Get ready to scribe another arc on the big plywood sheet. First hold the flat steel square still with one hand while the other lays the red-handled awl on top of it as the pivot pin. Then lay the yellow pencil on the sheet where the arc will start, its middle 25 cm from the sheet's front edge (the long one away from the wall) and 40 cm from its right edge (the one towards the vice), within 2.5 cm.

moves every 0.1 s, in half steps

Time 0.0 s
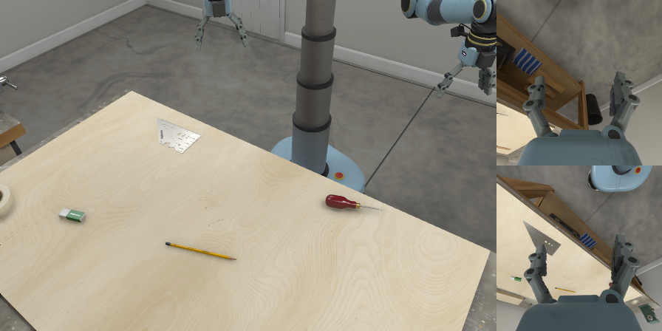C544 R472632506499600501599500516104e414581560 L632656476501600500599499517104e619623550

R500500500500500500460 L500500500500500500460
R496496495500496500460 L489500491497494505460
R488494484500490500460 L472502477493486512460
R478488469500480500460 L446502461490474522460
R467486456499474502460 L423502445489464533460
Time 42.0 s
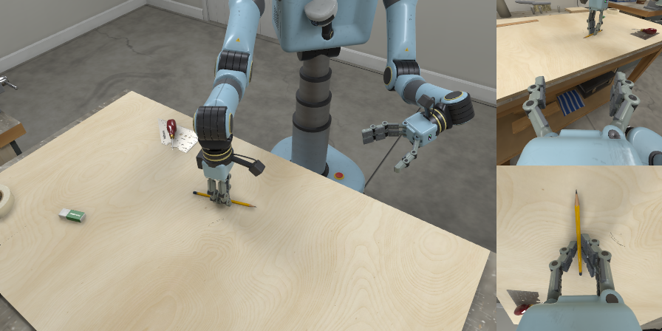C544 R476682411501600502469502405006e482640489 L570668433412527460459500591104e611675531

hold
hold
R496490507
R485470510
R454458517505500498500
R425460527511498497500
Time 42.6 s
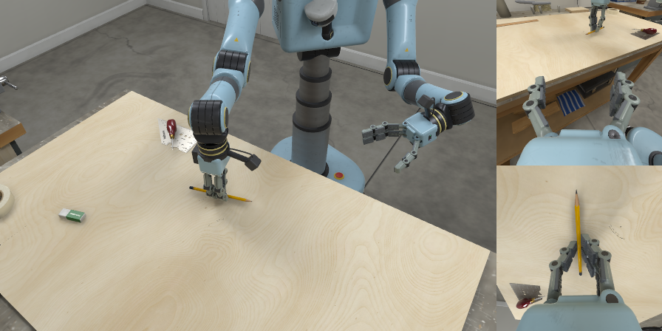C544 R472678413501600504469504405006e479639489 L571668433412527460459500591104e611675531

R398474535515498494500
R389488539515498494500
R405496534497500496500
R432498528478498499500
R449500526467498502500
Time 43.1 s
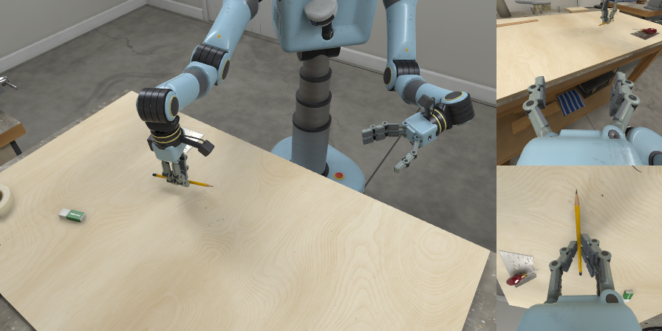C544 R449674421505600504471505405006e463640493 L570668433412527460459500591104e611675531

R450502527472498500500
R444510526488498500500
R442518522505498503500
R454528513516500504500
R471532507517500507500 L500500500
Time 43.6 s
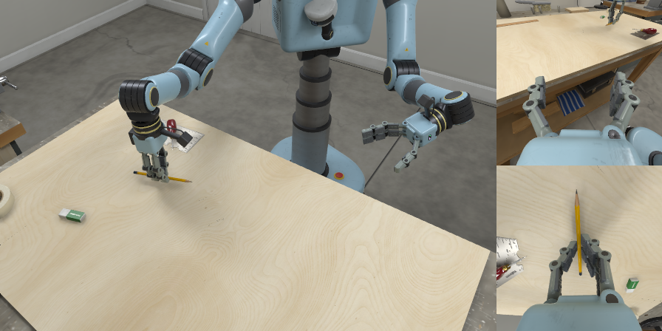C544 R435678427503600497472498404006e452646501 L570668433412528460459500591104e611675531

R489530503510500506500
R498520503
R501510503
hold
hold
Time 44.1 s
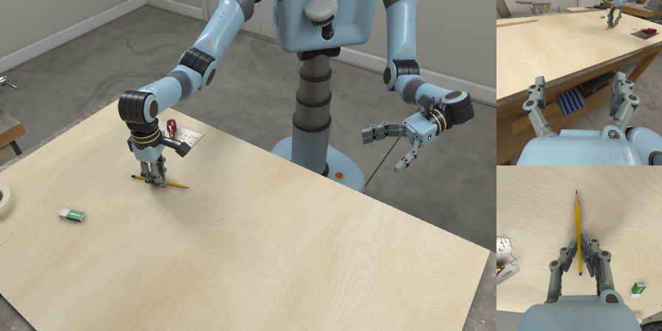C544 R433682427501600502472502404006e454645501 L570668433412527460459500591104e611675531

R502502501502500501518
hold
hold
hold
R498502499
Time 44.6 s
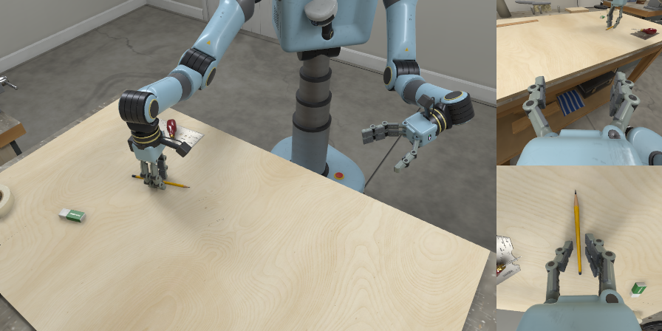C544 R434682427501600502472502404024e454645500 L570668433412527460459500591104e611675531

R500486500495500497500
R500462500489500496540
R499446497496500495540
R499442490509500496540
R503446483520500497540
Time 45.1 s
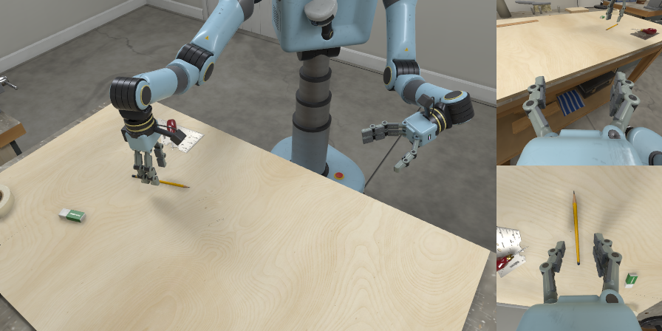C544 R433672426504600503472504404057e453641498 L570668433412528460459500591104e611675531

R502446480522500498540
R506440478511500501540
R509432468494500506500
R508436465484500507500
R506450469485498506500
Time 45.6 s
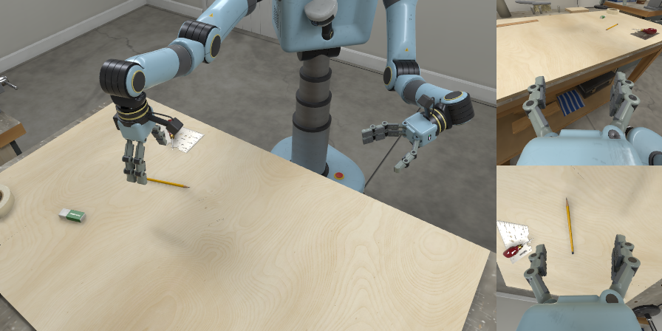C544 R435657419502600504472504404104e461619490 L570668433412527460459500591104e611675531

R504470481
R502486492496500503500
hold
hold
hold
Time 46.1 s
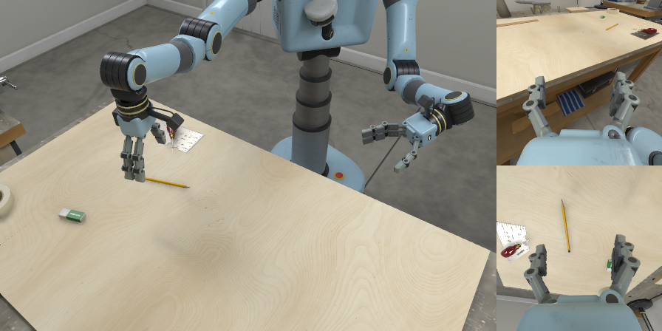C544 R435655417500600501472501404104e462617489 L570668433412527460459500591104e611675531

hold
hold
hold
hold
hold
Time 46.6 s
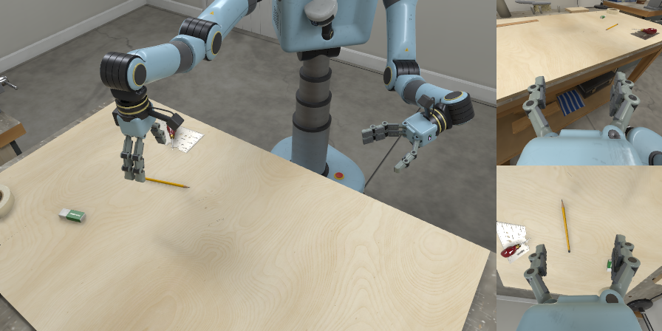C544 R435655417500600501472501404104e462617489 L570668433412527460459500591104e611675531

hold
hold
hold
hold
hold
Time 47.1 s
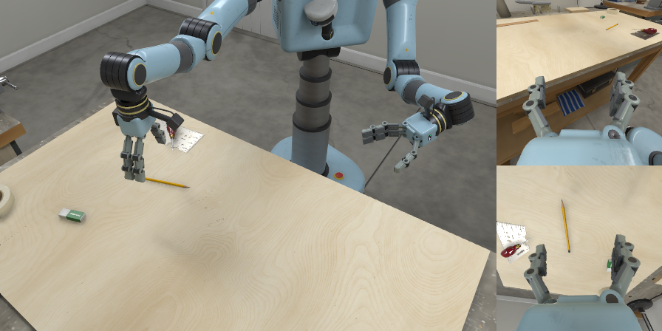C544 R435655417500600501472501404104e462617489 L570668433412527460459500591104e611675531

done
